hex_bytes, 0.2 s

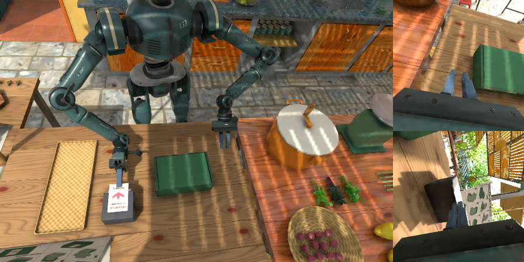R -213 945 365, 14 7 -99, 2 -100 -7, 0. L 240 898 559, 10 70 -71, -99 -1 -15, 16. Base. Camera 1023, 10 81 57, 99 -12 0

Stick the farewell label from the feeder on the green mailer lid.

800800800800800800FFF800800800800800800D9C800800800
